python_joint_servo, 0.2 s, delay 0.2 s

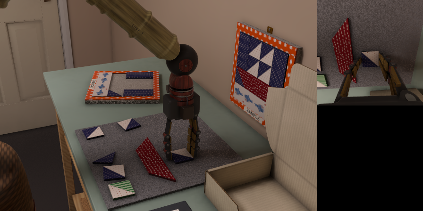R joints 9 18 29 85 -1 46 79, 628 -94 31, 1 -1 -100, 100 5 1, 60. Torso joints 119. Base. Camera 271 -937 653, 29 84 -46, 95 -32 0
arm.servo_j([0.153, 0.323, 0.511, 1.481, -0.012, 0.809, 1.377])
arm.gripper.move(0.060)
torso.move(0.119)
base.move(0.000, 0.000, 0.000)

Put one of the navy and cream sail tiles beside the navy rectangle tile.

arm.gripper.move(0.050)
